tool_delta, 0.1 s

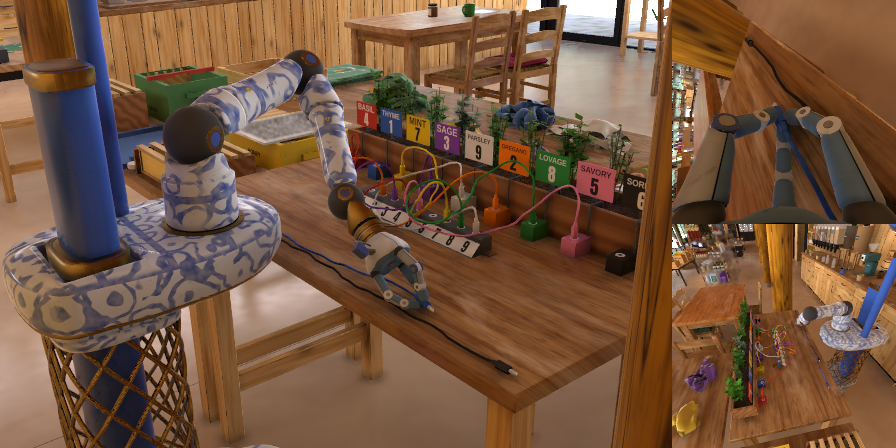R 127 661 1228, 51 54 -67, -33 84 44, 7, tips 0 -16 145, 8 3 145, -8 4 146. Base. Camera 1505, -2 38 93, 100 4 0

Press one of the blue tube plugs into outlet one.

R500497498499500500532t500530479i462480460m538479461
